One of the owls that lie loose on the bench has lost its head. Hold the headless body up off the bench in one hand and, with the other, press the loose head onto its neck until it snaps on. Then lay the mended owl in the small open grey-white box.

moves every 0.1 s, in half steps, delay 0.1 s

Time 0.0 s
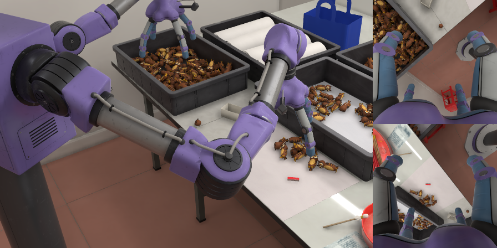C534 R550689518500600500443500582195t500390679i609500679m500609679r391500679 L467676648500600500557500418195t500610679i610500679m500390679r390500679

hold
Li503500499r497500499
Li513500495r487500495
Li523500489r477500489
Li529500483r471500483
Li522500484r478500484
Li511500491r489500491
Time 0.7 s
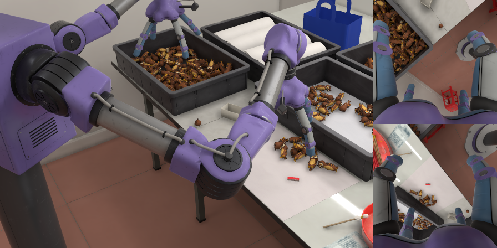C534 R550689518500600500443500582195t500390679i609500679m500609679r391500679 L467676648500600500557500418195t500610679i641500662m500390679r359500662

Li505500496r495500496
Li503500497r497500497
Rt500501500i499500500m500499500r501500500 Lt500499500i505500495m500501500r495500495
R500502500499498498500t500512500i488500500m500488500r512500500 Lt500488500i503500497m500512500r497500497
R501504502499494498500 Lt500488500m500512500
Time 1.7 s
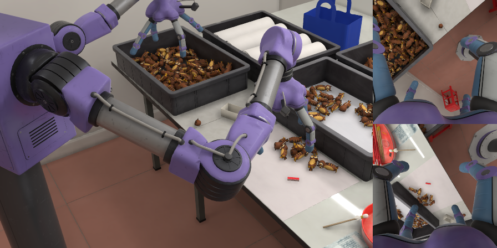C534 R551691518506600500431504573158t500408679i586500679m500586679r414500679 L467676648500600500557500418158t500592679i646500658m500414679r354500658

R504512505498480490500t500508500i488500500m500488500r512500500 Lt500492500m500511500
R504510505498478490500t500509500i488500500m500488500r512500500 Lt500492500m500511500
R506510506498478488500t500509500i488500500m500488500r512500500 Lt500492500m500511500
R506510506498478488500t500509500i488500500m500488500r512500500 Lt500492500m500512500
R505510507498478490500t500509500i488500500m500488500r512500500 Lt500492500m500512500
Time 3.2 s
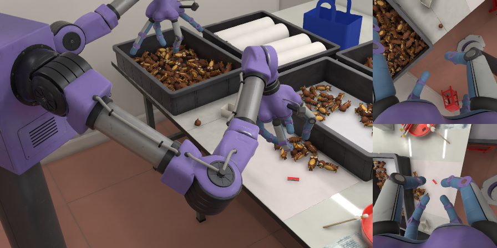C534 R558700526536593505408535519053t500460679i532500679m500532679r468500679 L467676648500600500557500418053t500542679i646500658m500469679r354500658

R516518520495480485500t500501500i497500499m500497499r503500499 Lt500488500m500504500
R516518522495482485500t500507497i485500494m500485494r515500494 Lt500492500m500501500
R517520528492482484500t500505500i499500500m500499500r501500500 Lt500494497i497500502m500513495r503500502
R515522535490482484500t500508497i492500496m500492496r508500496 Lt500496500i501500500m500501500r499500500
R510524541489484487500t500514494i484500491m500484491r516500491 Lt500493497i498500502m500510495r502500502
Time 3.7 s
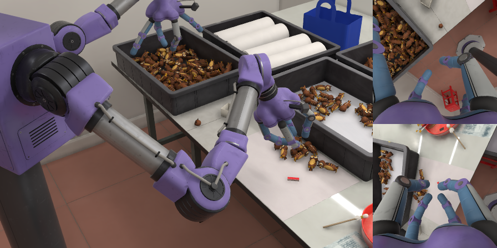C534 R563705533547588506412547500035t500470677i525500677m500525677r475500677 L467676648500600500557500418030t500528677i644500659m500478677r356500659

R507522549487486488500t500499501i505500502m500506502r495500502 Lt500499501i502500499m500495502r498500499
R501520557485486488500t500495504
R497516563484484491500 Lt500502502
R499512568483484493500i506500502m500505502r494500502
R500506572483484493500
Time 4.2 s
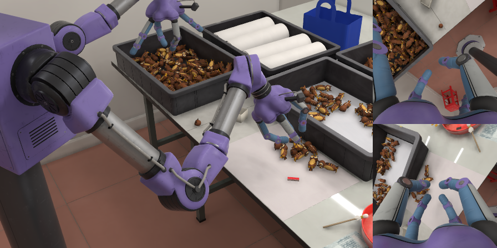C534 R564710548553585501417552480040t500470679i529500678m500530678r471500678 L467676648500600500557500418033t500527679i646500657m500474679r354500657

R500504572483484493500
R504506569483484493500
R510510569482484492500
R515514565481486490500
R517522560483486489500
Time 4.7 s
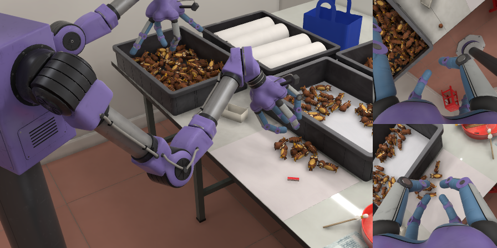C534 R566712567558581495424551460040t500470679i530500679m500530678r470500679 L467676648500600500557500418033t500527679i646500657m500474679r354500657

R519528553484484486500
R517532547486484486500
R514532544486484486500
R513532542486484486500
R510532541486484486500
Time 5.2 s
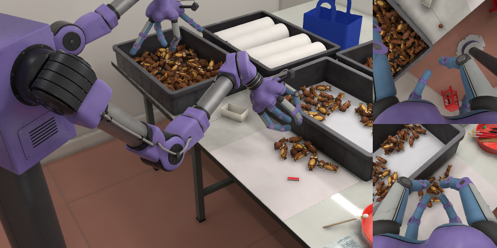C534 R570720579567574493437552442040t500470679i530500679m500530678r470500679 L467676648500600500557500418033t500527679i646500657m500474679r354500657

R506530540486484486500
R500528540487482488500
R496528537487482488500
R498526537490482489500
R498526537490484489500
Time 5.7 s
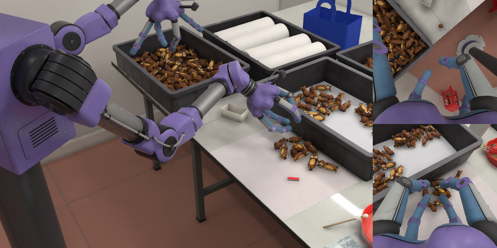C534 R571727590576565495453549427040t500470679i530500679m500530678r470500679 L467676648500600500557500418033t500527679i646500657m500474679r354500657

R496526536490484491500
R498528529493486492500
R505530519496492495500
R509532514499496498500
R510528511499496498500
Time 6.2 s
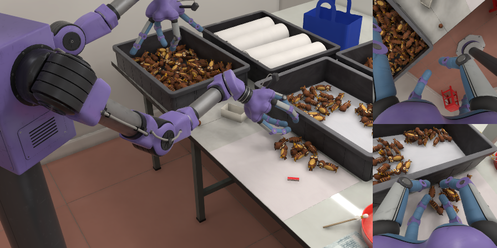C534 R572735597580560499463547420040t500470679i530500679m500530678r470500679 L467676648500600500557500418033t500527679i646500657m500474679r354500657

R508528505
R508524505
R508518504
hold
R500500500
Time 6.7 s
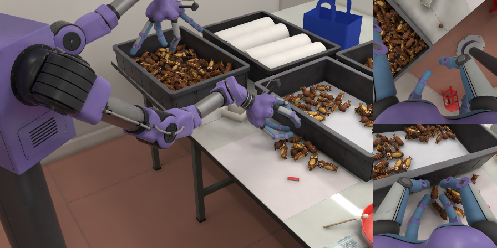C534 R574740599580559499465547419040t500470679i530500679m500530678r470500679 L467676648500600500557500418033t500527679i646500657m500474679r354500657

hold
hold
R500502500
R503510497501496502500
R507516495501492502500
R509520495501492502500
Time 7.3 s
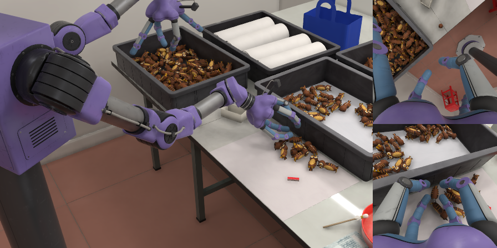C534 R574742598580560501466547419040t500470679i530500679m500530678r470500679 L467676648500600500557500418033t500527679i646500657m500474679r354500657

R507518495
R506516498502498499500
R504514501502498499500
R505512502
R504512501
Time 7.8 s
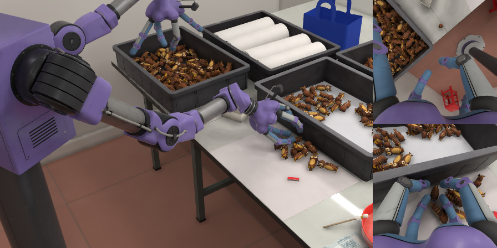C534 R576746598580560504469547418039t500470679i530500679m501529678r470500679 L467676648500600500557500418033t500527679i646500657m500474679r354500657

hold
Rm497504502
R499506498
Rm496505502
hold
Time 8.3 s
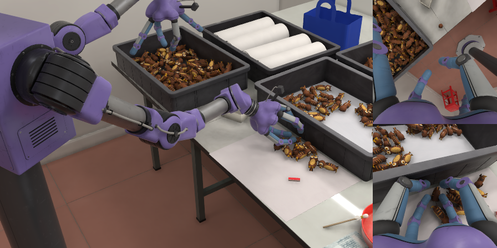C534 R576747598579561504468547418039t500470679i530500679m501528679r470500679 L467676648500600500557500418033t500527679i646500657m500474679r354500657

Rm497505501
hold
Rm498505501
hold
hold
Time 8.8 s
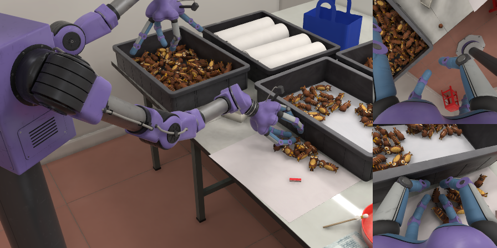C534 R576747598579561504468547418040t500470679i530500679m500530679r470500679 L467676648500600500557500418033t500527679i646500657m500474679r354500657

hold
Rt500505500i496500500m499498501r504500500
Rt500504500i497500500m500498500r503500500
Rt500504498i494500498m500494498r506500498
Rt500505498i492500497m500491497r508500497
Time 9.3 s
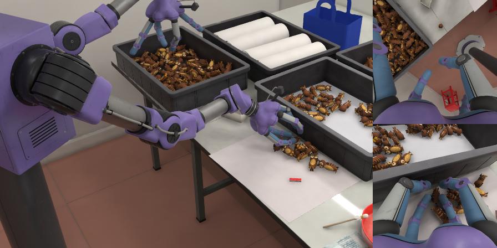C534 R576747598579561504468547418034t500474679i528500679m500528679r472500679 L467676648500600500557500418033t500527679i646500657m500474679r354500657

Rm500493497
Rt500503499
Rt500502499i497500499m500498499r502500499
Rt500501502i501500503m500501503r499500503
Ri501500503r499500503
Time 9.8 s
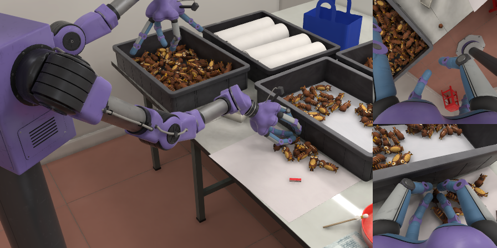C534 R576747598580560504469547418021t500479677i520500676m500520676r480500676 L467676648500600500557500418033t500527679i646500657m500474679r354500657

Rt500501501i500500502m500500502r500500502
Ri498500499m500498499r502500499
Rt500505498i493500497m500493497r507500497
Rt500501500i498500500m500499500r502500500
Rt500502499i496500498m500496498r504500498
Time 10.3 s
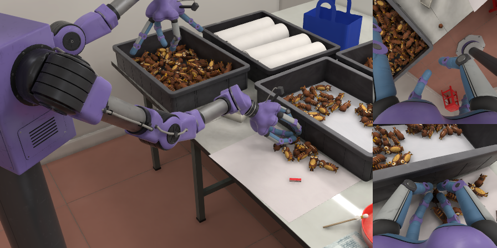C534 R576747598580560504469547418016t500482677i518500677m500518677r482500677 L467676648500600500557500418033t500527679i646500657m500474679r354500657

Rt500498502i503500502m500502502r498500502
hold
Rt500499501i503500502
hold
hold
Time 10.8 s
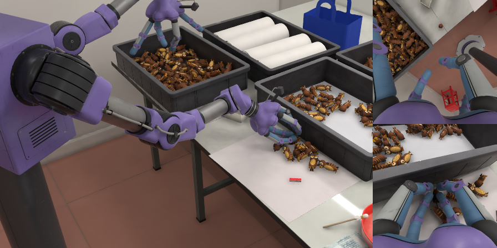C534 R576747598580560504469548418019t500480679i520500679m500519679r480500679 L467676648500600500557500418033t500527679i646500657m500474679r354500657

R497494499t500495500i504500500m500505500r496500500
R495488498t500489500i511500500m500514500r489500500
R495486498t500490500m500511500
R495488498
hold
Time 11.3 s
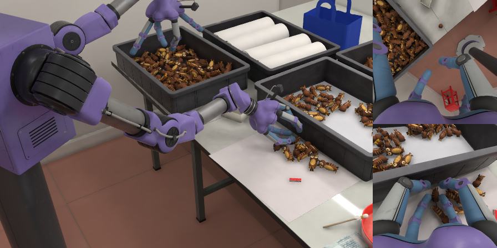C534 R575744598580560505469548418041t500470679i530500679m500530679r470500679 L467676648500600500557500418033t500527679i646500657m500474679r354500657

hold
hold
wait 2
R496490495502502506500
R488482490504502511500
R481474483507502514500
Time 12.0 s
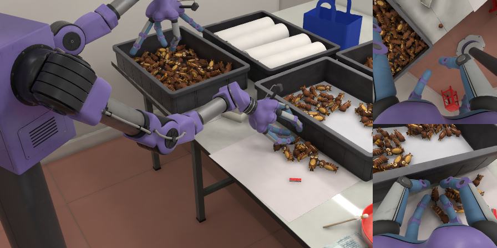C534 R574743597578562505467548419042t500469679i531500679m500531679r469500679 L467676648500600500557500418033t500527679i646500657m500474679r354500657

R479474482508504516500
R484476485507504514500
R488484490507506512500
R494492494518518508500
R498496501534534505500
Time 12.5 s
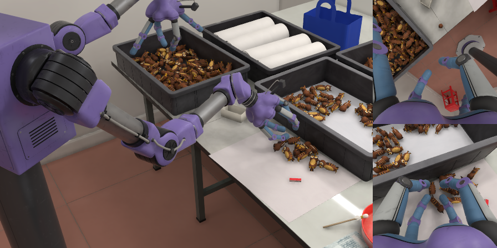C534 R569737593570571507457549424042t500469679i531500679m500531679r469500679 L467676648500600500557500418033t500527679i646500657m500474679r354500657

R500500500550552503500
R500500500561564504500
R500500500565566504500
R500500500566566506500
R500500500566568506500
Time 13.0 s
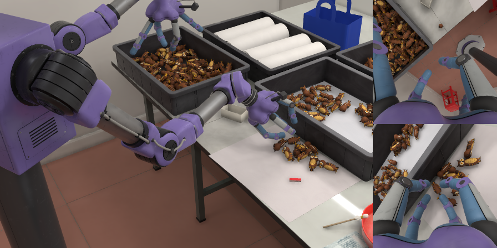C534 R569737593570571507430570488042t500469679i531500679m500531679r469500679 L467676648500600500557500418033t500527679i646500657m500474679r354500657

R500500500566568506500
R501500502566568506500
R502500499565568504500
R500500500565568504500
R498502501566566506500
